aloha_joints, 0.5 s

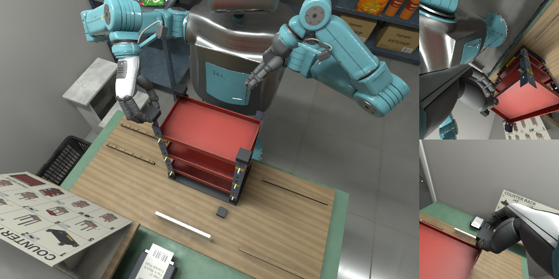R joints 121 30 -69 89 84 -86 72, 542 -70 1275, 3 42 -91, 100 -4 1, 27, tips 16 25 124, 24 67 126, 7 66 125. L joints 121 49 -49 127 -57 92 86, 341 132 1260, 79 -41 -46, 58 27 77, 16, tips 15 -31 125, 24 -62 125, 6 -62 125. Torso joints 277. Base. Camera 834 218 1785, -46 -20 -86, -39 92 -1
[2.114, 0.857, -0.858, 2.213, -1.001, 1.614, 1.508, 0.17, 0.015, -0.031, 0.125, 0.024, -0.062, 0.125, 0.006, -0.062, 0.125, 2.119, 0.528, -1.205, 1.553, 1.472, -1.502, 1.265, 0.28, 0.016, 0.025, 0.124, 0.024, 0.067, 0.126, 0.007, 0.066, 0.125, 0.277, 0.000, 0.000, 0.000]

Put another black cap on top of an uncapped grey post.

[2.114, 0.856, -0.858, 2.213, -1.001, 1.614, 1.508, 0.17, 0.015, -0.030, 0.124, 0.024, -0.062, 0.125, 0.006, -0.063, 0.125, 2.088, 0.560, -1.236, 1.634, 1.469, -1.450, 1.290, 0.13, 0.017, 0.039, 0.120, 0.023, 0.060, 0.124, 0.006, 0.060, 0.123, 0.277, 0.000, 0.000, 0.000]
